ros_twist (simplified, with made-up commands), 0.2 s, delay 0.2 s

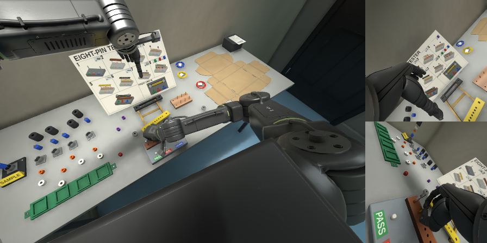R 391 2 864, 7 5 -100, 73 68 9, 0, tips 14 30 90, 17 43 91, 6 38 53, -8 36 47, -18 35 43. L 567 -46 1120, 0 0 -100, -100 0 0, 81, tips 13 10 103, 18 -89 104, 3 -90 105, -11 -90 102, -24 -88 86. Base. Camera 116 -28 1434, 47 -21 -86, -40 -92 0

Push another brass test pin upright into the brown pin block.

right_twist: {linear: {x: 0.001, y: 0.000, z: -0.004}, angular: {x: 0.00, y: 0.00, z: 0.00}}
right_gripper: {position: 0.000}
right_thumb: {thumb_x: 0.000, thumb_y: 0.000, thumb_z: 0.000}
right_index: {index_x: 0.000, index_y: 0.000, index_z: 0.000}
right_middle: {middle_x: 0.000, middle_y: 0.000, middle_z: 0.000}
right_ring: {ring_x: 0.000, ring_y: 0.000, ring_z: 0.000}
right_little: {little_x: 0.000, little_y: 0.000, little_z: 0.000}
left_twist: {linear: {x: 0.000, y: 0.000, z: 0.000}, angular: {x: 0.00, y: 0.00, z: 0.00}}
left_gripper: {position: 0.081}
left_thumb: {thumb_x: 0.000, thumb_y: 0.000, thumb_z: 0.000}
left_index: {index_x: 0.000, index_y: 0.000, index_z: 0.000}
left_middle: {middle_x: 0.000, middle_y: 0.000, middle_z: 0.000}
left_ring: {ring_x: 0.000, ring_y: 0.000, ring_z: 0.000}
left_little: {little_x: 0.000, little_y: 0.000, little_z: 0.000}
cmd_vel: {linear: {x: 0.000, y: 0.000}, angular: {z: 0.00}}
